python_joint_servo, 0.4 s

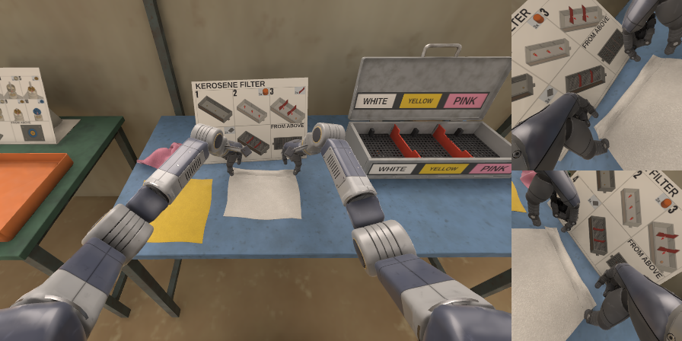R joints 7 57 -24 43 33 -62 -22, 707 -127 40, 0 1 -100, 88 48 0, 29, tips 15 17 125, 15 77 125, 6 44 74, -10 40 66, -22 39 60. L joints 8 62 -50 43 41 -55 3, 707 73 38, 0 0 -100, -93 37 0, 28, tips 15 -17 124, 15 -77 125, 6 -43 74, -10 -40 66, -21 -39 59. Torso joints 553. Base. Head 0 45. Camera 117 0 616, 70 0 -71, 0 -100 0
right.servo_j([0.122, 0.995, -0.412, 0.745, 0.581, -1.078, -0.389])
right.gripper.move(0.029)
right.move_thumb(0.015, 0.017, 0.125)
right.move_index(0.015, 0.077, 0.125)
right.move_middle(0.006, 0.044, 0.074)
right.move_ring(-0.010, 0.040, 0.066)
right.move_little(-0.022, 0.039, 0.060)
left.servo_j([0.137, 1.078, -0.866, 0.753, 0.707, -0.965, 0.044])
left.gripper.move(0.028)
left.move_thumb(0.015, -0.017, 0.124)
left.move_index(0.015, -0.077, 0.125)
left.move_middle(0.006, -0.043, 0.074)
left.move_ring(-0.010, -0.040, 0.066)
left.move_little(-0.021, -0.039, 0.059)
torso.move(0.553)
base.move(0.000, 0.000, 0.000)
head.move(-0.002, 0.786)

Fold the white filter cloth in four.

right.servo_j([0.168, 0.927, -0.432, 0.953, 0.520, -1.175, -0.175])
right.move_little(-0.021, 0.039, 0.059)
left.servo_j([0.200, 1.044, -0.873, 0.941, 0.639, -1.074, 0.226])
left.move_thumb(0.015, -0.016, 0.124)
